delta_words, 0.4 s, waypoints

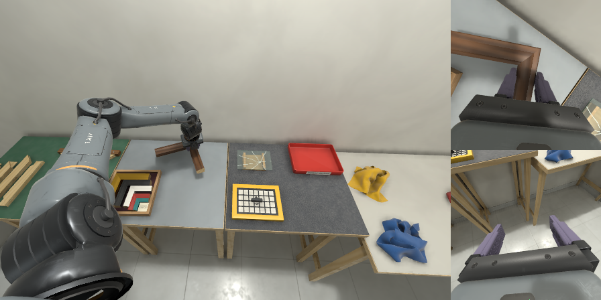R 301 784 -179, 37 52 77, 93 -14 -35, 94. L -165 724 658, -13 93 35, 94 0 34, 39. Base. Head 63 49. Camera 824, 0 75 66, 100 0 0

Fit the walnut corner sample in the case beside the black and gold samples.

R right 0 L left 106 near 29 ccw 25 close 39 B500500500 E500500
